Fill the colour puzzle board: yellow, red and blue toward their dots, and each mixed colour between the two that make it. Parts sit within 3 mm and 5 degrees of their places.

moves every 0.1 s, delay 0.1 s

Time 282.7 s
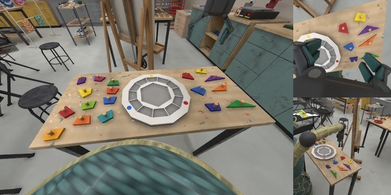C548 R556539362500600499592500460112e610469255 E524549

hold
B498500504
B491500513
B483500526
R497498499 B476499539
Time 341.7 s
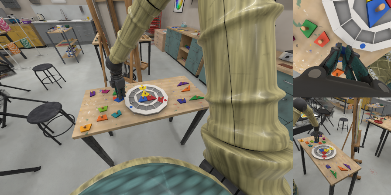C543 R453615375498600501569502427013e527473328 E479543

R514500500501469503500e539509517
R515500499501470503500e542511517
R515500499501470503500e544515518
R514500498500470504500e545519519
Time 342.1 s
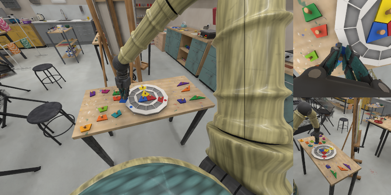C543 R459615375493600501594507467013e544477335 E479543

R513500499500469505500e547522520
R513500499499469505500e547526521
R514501497498470505500e545530520
R513504497498472505500e541532519
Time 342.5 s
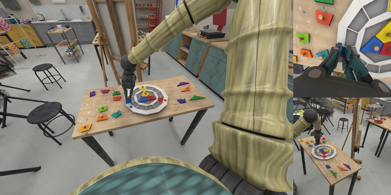C543 R465615374487599496598514514013e564487344 E479543

R512507498498475504500e533532518
R509509498497479503500
R507511499497483503500
R504511499498489502500
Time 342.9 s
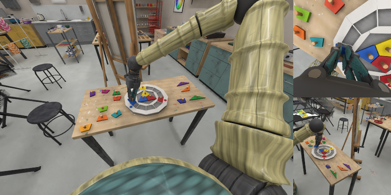C543 R471617373483598486584521550013e579500352 E479543

R502510499499494501500
R501507499500497500500
R500504499
hold
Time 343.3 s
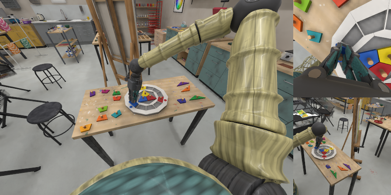C543 R472622373483597482577524559013e582505355 E479543

hold
R500500500
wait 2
R500503500
R500506501499500500500
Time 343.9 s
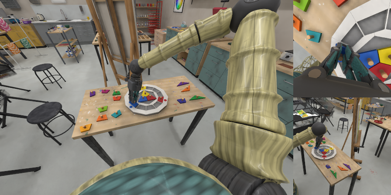C543 R472622373483597482577524559013e581505355 E479543

R502507503
R503505504
R503502503
R502501502501500499500
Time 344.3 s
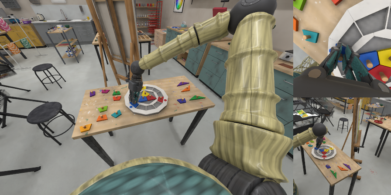C543 R473625374483597481577525559013e581507356 E479543

R501501501503500497500
R500501500505500495500e486488496
R499501499507500493500
R498501499508500492500
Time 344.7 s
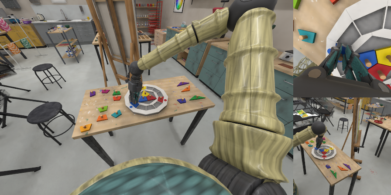C543 R473625375488598487578518560013e579504355 E479543

R497502498509500491500
R497502498508500492500
hold
R500501499501500499500
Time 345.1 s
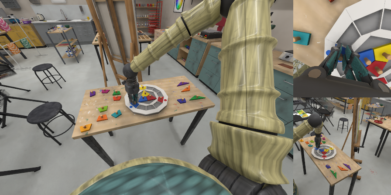C543 R473626374500600498579501561013e565494351 E479543

hold
hold
R499500499500500500511
hold
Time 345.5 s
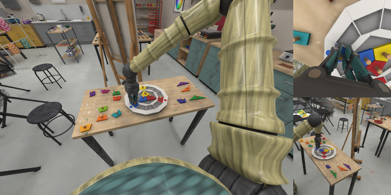C543 R473626374500600498579501561013e563494351 E479543

R500500500
R500500500
R500499500
R500494500
R500488500e506497497
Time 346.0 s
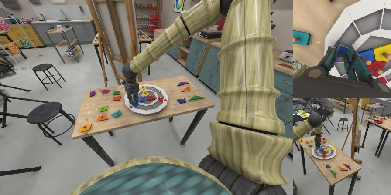C543 R473626374500600498579501561024e563494351 E479543

R504486501500501499500e510497496
R511486504500504499512
R519486509500507500500
R528487513500510500500
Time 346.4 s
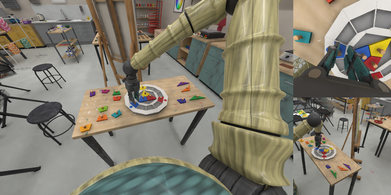C543 R475621374500600498581501559025e568492348 E479543

R539492518500514500500e533499489
R548498522500517500500e537502489
R555500525500519500500e539502486
R558500526500521499500e538503485
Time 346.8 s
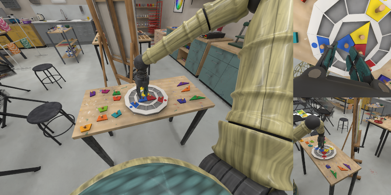C543 R491617382499600498591501541036e582491343 E479543

R559499526501522499500e537503484
R560499526501521499500e534503484
R560500526500521499500e531504484
R559500526500522499500e528505485
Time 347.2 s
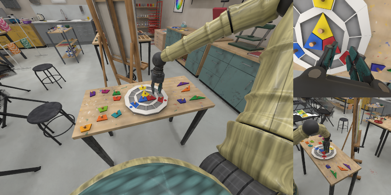C543 R517617394498600499600502510036e600494336 E479543

R559499526501522499500e525505485
R560499525501521498500e523505486
R560499525500521498500e520505488
R559500525500521499500e517505490
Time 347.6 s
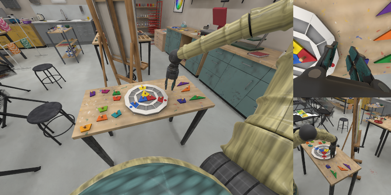C543 R544617405498600499597501477036e613497330 E479543

R559502525501522499500e515506492
R558505524501521498500e512508496
R554507523500519498500e509508499
R547509520500517499500e507508502
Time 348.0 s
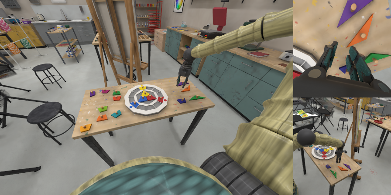C543 R570619416498600499585501447036e621501326 E479543

R536509515501514499500e504507503
R527508511501510498500e502506503
R517506507500506498500e500504503
R509504503500503499500e499501502
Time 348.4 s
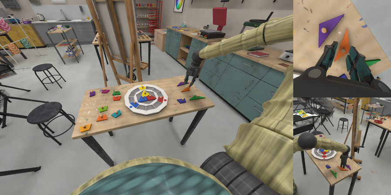C543 R586623423499600499571500430036e624505327 E479543

R503501501e499499501
hold
hold
hold
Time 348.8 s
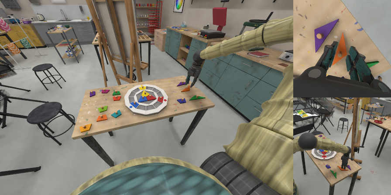C543 R589624424500600499569500428036e624505327 E479543

hold
R498507500
R497513499
R498514500
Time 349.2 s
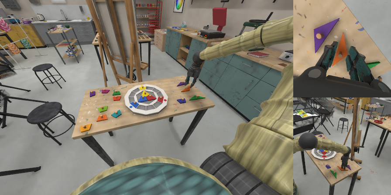C543 R589627424500600499569500428036e624505328 E479543

R500510500
R500505499
hold
hold
